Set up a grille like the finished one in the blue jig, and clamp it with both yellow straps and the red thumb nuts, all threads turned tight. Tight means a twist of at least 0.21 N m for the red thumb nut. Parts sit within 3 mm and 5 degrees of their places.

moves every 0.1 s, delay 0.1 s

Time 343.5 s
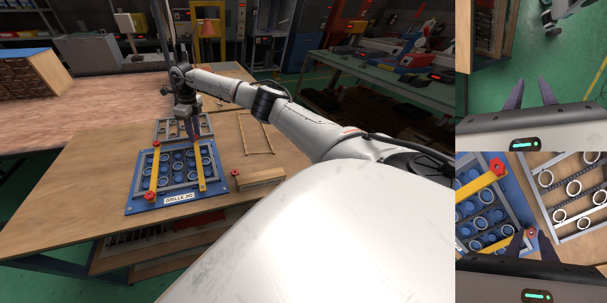C545 R469610382500600500527500596038e532549341 L381582209500600500558500418038e398536140 E457545

R500500500500442500500
R500500500500442500500
R500500500500442500500
R500500501500442500500
R500500500500442500500
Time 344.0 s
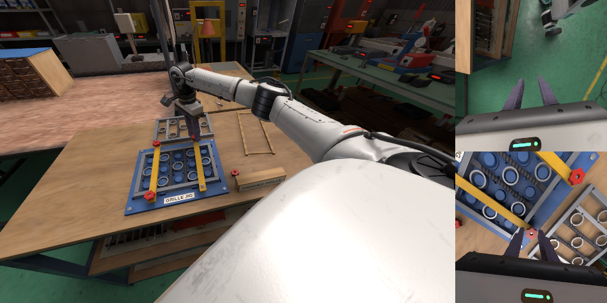C545 R469610382500600500427500568038e532547342 L381582209500600500558500418038e398536140 E457545

R500500500500442500500
R500500500500445500462
R500500500500466500500
R500500500500488500500
hold
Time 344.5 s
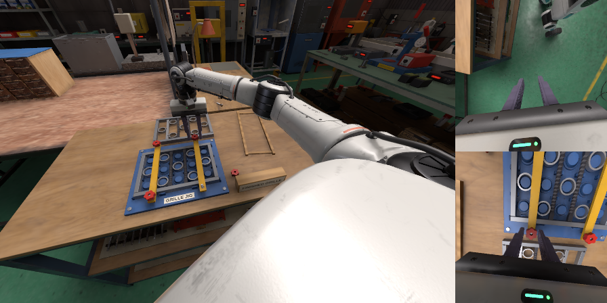C545 R469610382500600500402500481038e533546342 L381582209500600500558500418038e398536140 E457545

hold
hold
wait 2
R500500500500524500500
R500500500500548500500e498506499
R501500500500557500500
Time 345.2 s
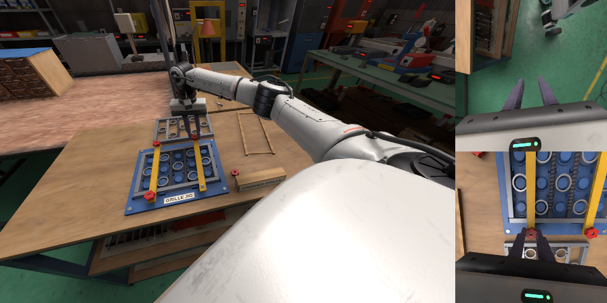C545 R469610382500600500400500504027e533547342 L381582209500600500558500418038e398536140 E457545

R501500500499558500500
R501500500499559500500
R501500500500559500500
R501500500500558500500
R501500500499558500500
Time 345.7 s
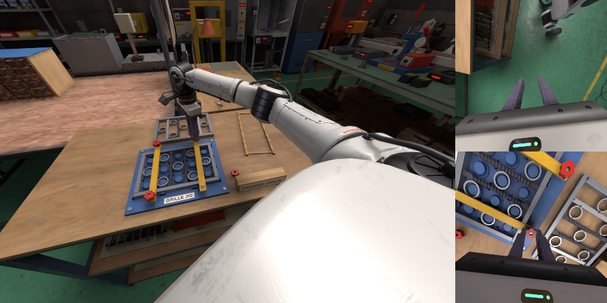C545 R469610382500600500457500590027e532549341 L381582209500600500558500418038e398536139 E457545

R501500500500558500500
R501500500500558500500
R501500500500559500500
R501500500500559500500
R501500499500558500500
